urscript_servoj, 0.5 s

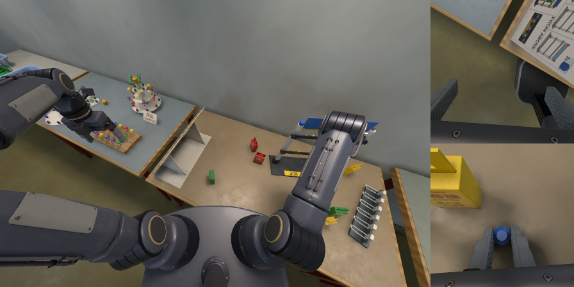R joints 22 57 -37 112 -23 21 146, 183 -467 17, -46 -12 -88, -26 97 0, 21. L joints 18 3 -2 93 -19 78 -17, 371 411 401, 0 0 -100, 0 -100 0, 110. Torso joints 567. Base. Head 0 54. Camera 45 0 830, 58 0 -81, 0 -100 0
servoj([0.3875, 0.9923, -0.6474, 1.9503, -0.3943, 0.3634, 2.5563]) # right
rq_move(207) # right
servoj([0.3151, 0.0551, -0.0358, 1.6221, -0.3333, 1.3527, -0.2963]) # left
rq_move(0) # left
set_torso([0.567])
set_base([0.000, 0.000, 0.0000])
set_head([0.0019, 0.9499])

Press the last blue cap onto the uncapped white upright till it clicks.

servoj([0.3482, 0.8952, -0.6760, 1.9868, -0.4082, 0.4172, 2.5162]) # right
rq_move(255) # right
set_base([0.000, 0.000, 0.0001])
set_head([0.0032, 0.9497])
